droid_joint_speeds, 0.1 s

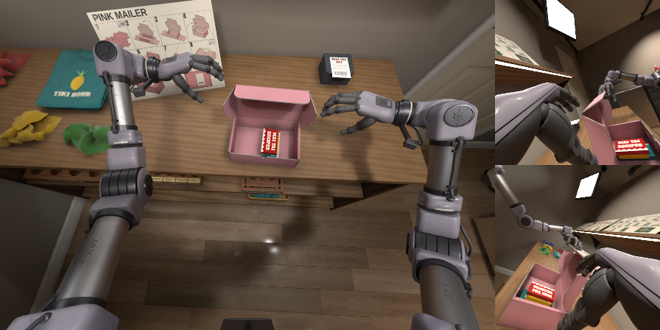R joints 28 39 99 104 -80 -44, 539 -262 1052, 13 57 -81, 33 75 58, 86, tips 15 -4 124, 25 97 126, 5 97 125, -15 98 122, -38 94 107. L joints 54 11 64 91 -95 -46, 633 115 1090, -13 -72 -69, -27 69 -67, 86, tips 15 4 124, 25 -97 125, 5 -97 126, -15 -97 122, -38 -94 107. Torso joints 518. Base. Head 0 69. Camera 216 0 1526, 36 0 -93, 0 -100 0

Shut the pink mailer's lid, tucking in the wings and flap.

[0.58, -0.33, -0.88, 0.15, -0.25, 0.20, 0.10, 0.000, 0.000, 0.000, 0.000, 0.000, 0.000, 0.000, 0.000, 0.000, 0.000, 0.000, 0.000, 0.000, 0.000, 0.000, 0.01, 0.00, -0.01, 0.00, 0.00, 0.00, 0.11, 0.000, 0.000, 0.000, 0.000, 0.000, 0.000, 0.000, 0.000, 0.000, 0.000, 0.000, 0.000, 0.000, 0.000, 0.000, 0.000, 0.000, 0.000, 0.00, 0.00, 0.00]
